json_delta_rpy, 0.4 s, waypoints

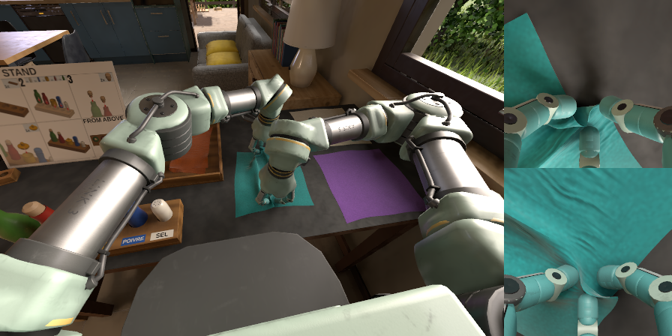R 381 -122 15, 14 2 -99, -99 6 -14, 19, tips 0 -18 146, 15 9 145, -15 9 146. L 591 -138 18, 24 3 -97, 97 -7 24, 23, tips 0 20 146, 17 -10 147, -17 -8 147. Base. Head -10 48. Camera 103 -16 471, 66 -11 -75, -17 -98 0

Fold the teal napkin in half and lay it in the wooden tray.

{"right": {"position": {"x": 0.0, "y": -0.3, "z": -1.2}, "rotation": {"roll": -0.1, "pitch": 0.0, "yaw": 0.0}, "grip": 0.15, "thumb": {"thumb_x": 0.0, "thumb_y": -0.3, "thumb_z": -0.2}, "index": {"index_x": 2.0, "index_y": 1.0, "index_z": 0.9}, "middle": {"middle_x": -0.2, "middle_y": 0.1, "middle_z": -0.4}}, "left": {"position": {"x": -1.5, "y": 4.9, "z": -1.8}, "rotation": {"roll": 0.5, "pitch": 0.0, "yaw": -0.3}, "thumb": {"thumb_x": 0.0, "thumb_y": 0.1, "thumb_z": 0.0}, "index": {"index_x": -0.2, "index_y": 0.0, "index_z": 0.0}, "middle": {"middle_x": 3.0, "middle_y": -2.0, "middle_z": -1.0}}, "base": {"forward": 0.0, "left": 0.1, "turn_left": 0.0}, "head": {"pan": -0.1, "tilt": 0.0}}
